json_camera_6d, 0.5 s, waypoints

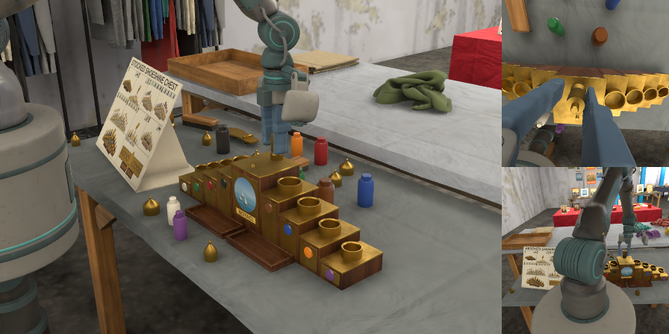R 62 -42 1246, 3 92 38, 41 33 -85, 36. Base. Camera 1340, -3 -92 -38
{"arm": {"position": [0.062, -0.042, 1.246], "rotation": [0.912, -0.181, 0.369, 0.409, 0.335, -0.849], "gripper": 0.036}, "base": [0.000, 0.000, 0.000]}

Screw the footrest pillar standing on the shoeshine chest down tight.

{"arm": {"position": [0.067, -0.045, 1.247], "rotation": [0.658, -0.303, 0.689, 0.752, 0.232, -0.617], "gripper": 0.036}, "base": [0.000, 0.000, 0.000]}
